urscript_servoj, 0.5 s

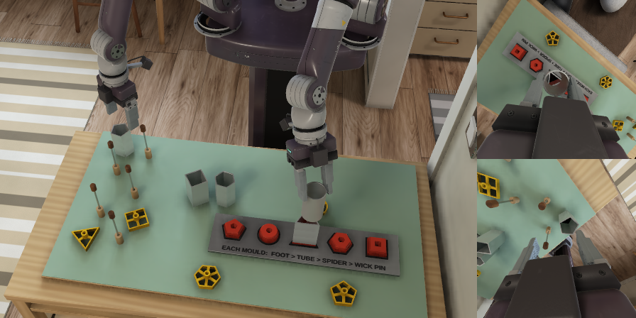R joints 36 22 23 110 1 23 -3, 346 -394 1022, 4 -1 -100, -56 -83 -1, 76. L joints -16 17 45 68 -31 34 67, 561 109 1082, 38 19 -90, 46 -89 0, 48. Torso joints 817. Base. Camera 1287 50 2018, -64 -10 -76, -15 99 0
servoj([0.6295, 0.3785, 0.4015, 1.9233, 0.0229, 0.3989, -0.0589]) # right
rq_move(50) # right
servoj([-0.2857, 0.3053, 0.7794, 1.1955, -0.5422, 0.6003, 1.1776]) # left
rq_move(124) # left
set_torso([0.817])
set_base([0.000, 0.000, 0.0000])

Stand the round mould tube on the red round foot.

servoj([0.7338, 0.5020, 0.4351, 1.8450, -0.0077, 0.3500, -0.1711]) # right
servoj([-0.4341, 0.3421, 0.8435, 1.1639, -0.6243, 0.6273, 1.4397]) # left
rq_move(151) # left
